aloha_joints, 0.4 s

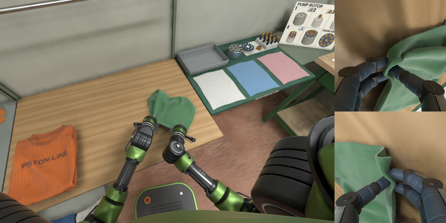R joints -39 -21 120 -63 -71 -102, 426 -136 838, 45 -15 -88, -75 47 -47, 0, tips 0 -7 142, 12 8 144, -12 8 145. L joints -33 -11 112 -20 -35 -154, 494 -14 838, 42 -23 -88, 85 -24 46, 0, tips 0 7 142, 12 -8 145, -12 -7 145. Torso joints 607. Base. Head -10 58. Camera 99 -12 1599, 52 -9 -85, -18 -98 0
[-0.572, -0.192, 1.954, -0.342, -0.612, -2.679, 0.00, 0.000, 0.007, 0.142, 0.012, -0.008, 0.145, -0.012, -0.007, 0.145, -0.675, -0.367, 2.094, -1.103, -1.240, -1.787, 0.00, 0.000, -0.007, 0.142, 0.012, 0.008, 0.144, -0.012, 0.008, 0.145, 0.607, 0.000, 0.000, 0.000, -0.176, 1.012]

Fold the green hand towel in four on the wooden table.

[-0.590, -0.293, 1.981, -0.481, -0.486, -2.536, 0.00, 0.000, -0.005, 0.136, 0.012, 0.002, 0.141, -0.012, 0.002, 0.141, -0.804, -0.404, 2.066, -1.213, -1.307, -1.655, 0.00, 0.000, 0.004, 0.137, 0.012, -0.001, 0.140, -0.012, -0.002, 0.140, 0.607, 0.000, 0.000, 0.000, -0.174, 1.013]
